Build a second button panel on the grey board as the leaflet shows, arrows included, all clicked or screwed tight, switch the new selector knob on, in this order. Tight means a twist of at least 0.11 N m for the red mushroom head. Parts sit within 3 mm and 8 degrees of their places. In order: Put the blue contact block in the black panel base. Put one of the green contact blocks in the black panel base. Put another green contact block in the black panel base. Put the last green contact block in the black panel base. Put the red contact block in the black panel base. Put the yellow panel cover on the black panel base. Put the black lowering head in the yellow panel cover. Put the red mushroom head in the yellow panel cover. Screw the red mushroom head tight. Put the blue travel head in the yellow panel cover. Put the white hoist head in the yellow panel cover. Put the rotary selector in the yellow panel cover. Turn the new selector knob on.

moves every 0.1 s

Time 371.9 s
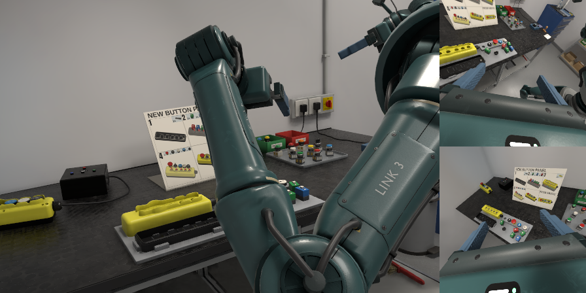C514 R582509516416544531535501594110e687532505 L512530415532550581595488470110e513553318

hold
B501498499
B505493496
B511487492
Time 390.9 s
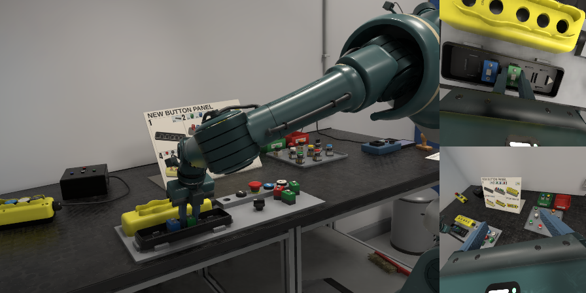C514 R610509566422544544549501587110e712532539 L471607475485595528588500548023e500536390

L500499500
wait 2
L500503500
L500505500500500500510
L500504500500500500505
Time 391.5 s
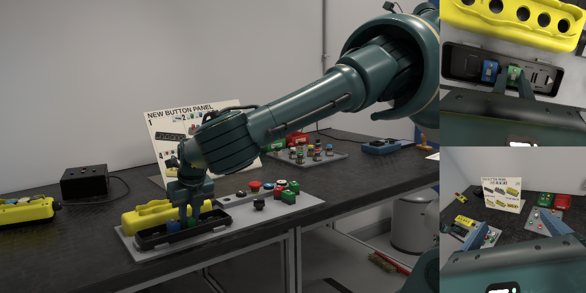C514 R610509566421544544549501587110e712532539 L471608475485595528588500548025e500536390

hold
L501501500
hold
hold
hold
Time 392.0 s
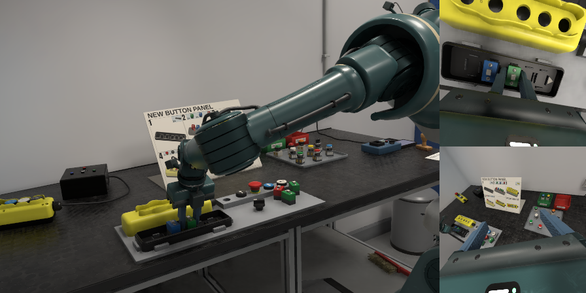C514 R610509566421544544549501587110e712532539 L471608475484595528588500548028e500536390

L500487500
L501473501
L507463505
L517463510500500499510
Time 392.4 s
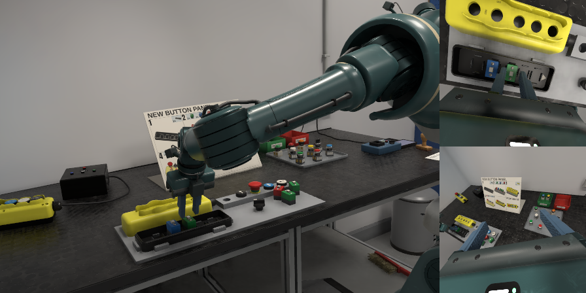C514 R610509566421544544549501587110e712532539 L472599476484595528588500548028e499533389

L531476518
L542493524
L548503528
L548504528e497516526
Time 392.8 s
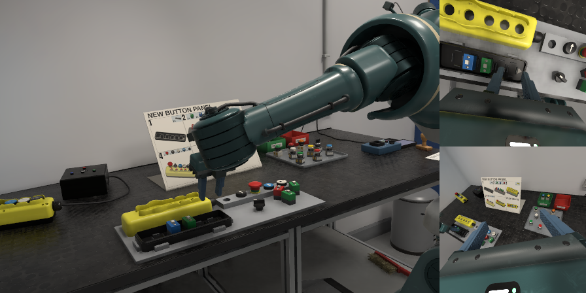C514 R610509566422544544549501587110e712532539 L489593484485595528588500548038e498536394

L549504527
L548503527
L549504528
L549504528499501500500
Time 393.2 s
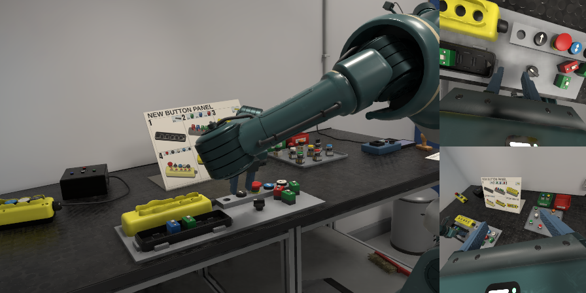C514 R610509566422544544549501587110e712532539 L509595495485595528588500548038e499544407

L548504527
L548503527
L548503527
L547504527
